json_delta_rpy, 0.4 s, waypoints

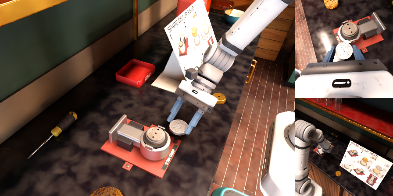R 440 180 1009, 20 62 -76, 95 -30 0, 56. Base. Camera 319 640 1506, 34 -68 -65, -88 -47 2

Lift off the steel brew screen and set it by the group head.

{"arm": {"position": {"x": 1.3, "y": 1.5, "z": -26.7}, "rotation": {"roll": -0.1, "pitch": -0.1, "yaw": 0.0}, "grip": 0.42}, "base": {"forward": 0.1, "left": 0.0, "turn_left": 0.0}}
